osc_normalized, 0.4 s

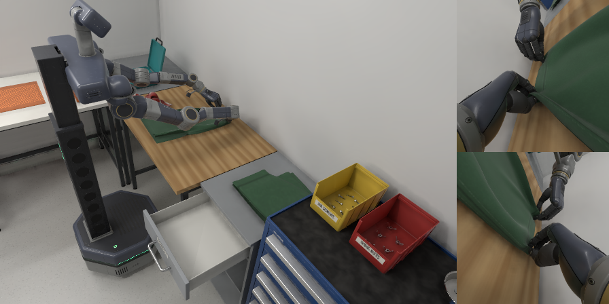R 732 -91 819, 45 14 -88, 6 98 19, 0, tips 15 49 120, 22 59 126, 5 49 122, -13 50 122, -28 52 109. L 730 60 817, 32 -16 -94, -42 86 -29, 0, tips 19 -50 120, 20 -62 126, 4 -53 124, -12 -52 122, -28 -54 110. Base. Camera -215 -1338 1857, 47 61 -63, 83 -56 8

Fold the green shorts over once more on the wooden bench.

[-0.088, -0.001, 0.121, 0.005, 0.047, -0.041, 1.00, 0.000, 0.000, 0.000, 0.000, 0.000, 0.000, 0.000, 0.000, 0.000, 0.000, 0.000, 0.000, 0.000, 0.000, 0.000, -0.090, 0.001, 0.120, 0.033, 0.011, -0.034, 1.00, -0.014, 0.080, 0.063, 0.003, -0.050, 0.029, -0.001, -0.014, 0.010, 0.000, 0.000, 0.000, 0.000, 0.006, 0.000, 0.000, 0.000, 0.000]
